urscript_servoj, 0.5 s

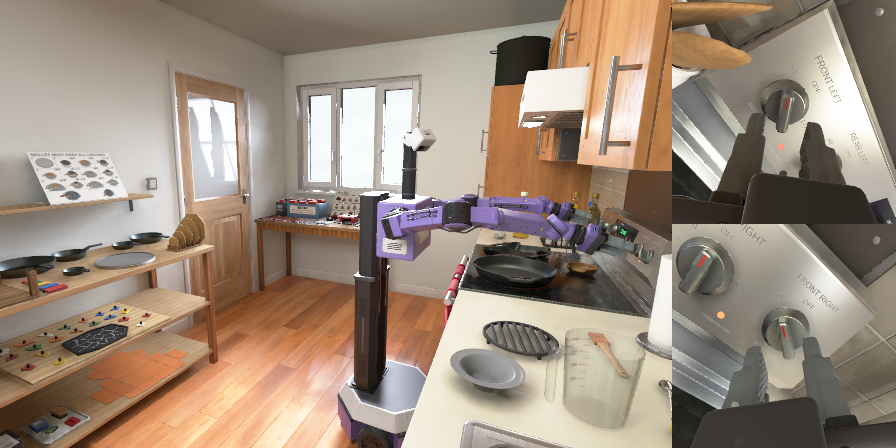R joints 110 31 63 70 -135 -37 41, 816 -209 282, 97 2 -26, 21 -61 76, 30. L joints 96 53 86 64 -114 -25 92, 800 431 281, 96 2 -27, 22 -62 76, 30. Torso joints 707. Base. Camera 490 -1620 574, -44 88 -19, 89 45 0
servoj([1.9161, 0.5351, 1.0963, 1.2145, -2.3523, -0.6438, 0.7108]) # right
rq_move(174) # right
servoj([1.6793, 0.9312, 1.4981, 1.1201, -1.9818, -0.4277, 1.6060]) # left
rq_move(174) # left
set_torso([0.707])
set_base([0.000, 0.000, 0.0000])

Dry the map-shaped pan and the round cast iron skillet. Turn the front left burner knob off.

servoj([1.8541, 0.4024, 1.0655, 0.9605, -2.3061, -0.5030, 0.6172]) # right
servoj([1.6633, 0.7640, 1.4645, 0.8501, -1.7835, -0.3325, 1.3795]) # left
set_base([0.000, 0.000, 0.0001])
